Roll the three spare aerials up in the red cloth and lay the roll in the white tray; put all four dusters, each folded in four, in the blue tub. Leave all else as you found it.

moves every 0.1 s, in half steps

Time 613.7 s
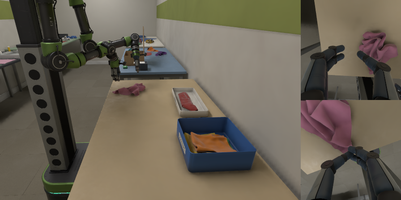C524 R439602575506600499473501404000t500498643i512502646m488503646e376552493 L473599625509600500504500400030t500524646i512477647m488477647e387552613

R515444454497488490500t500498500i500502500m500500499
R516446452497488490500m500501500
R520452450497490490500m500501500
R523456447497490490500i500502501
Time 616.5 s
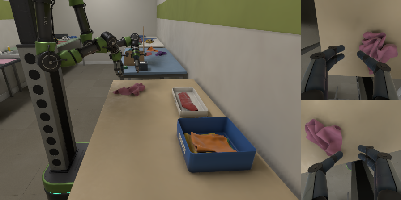C524 R449589559518598498486501401035t500472644i512525647m488525647e369552490 L473599625509600500504500400030t500524646i512477647m488477647e387552613

R473552575503512512500t500502501i500499500m500499500
R474552578503512512500
R474554578502514514500
R474552578504514515500t500501500
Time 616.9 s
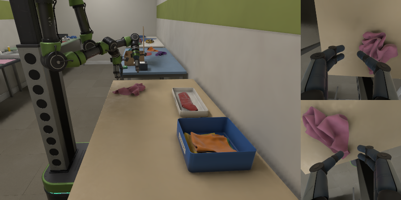C524 R445597571510600498479500402033t500474645i512524647m488524647e375552493 L473599625509600500504500400030t500524646i512477647m488477647e387552613

R472554577504514515500t500501500
R472554577505512514500
R472556574503512512500t500501500i500499499m500499499
R469562567503512510500
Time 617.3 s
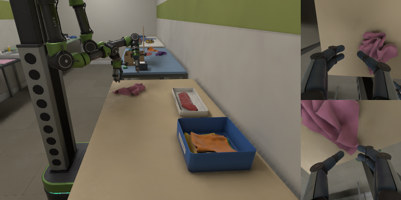C524 R440607584502600499471500404031t500475645i512523647m488523647e381553499 L473599625509600500504500400030t500524646i512477647m488477647e387552613

R469564554501510506500
R469566542502508501500
R474562528502506501500
R484556515
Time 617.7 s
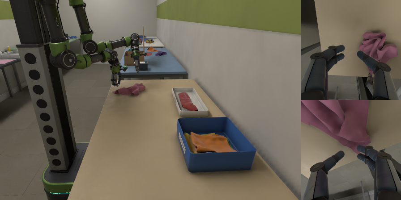C524 R436618591500600499467499406030t500475645i512523646m488523646e383553503 L473599625509600500504500400030t500524646i512477647m488477647e387552613

R491546506
R494538501
R498526499501500498500
R498514499
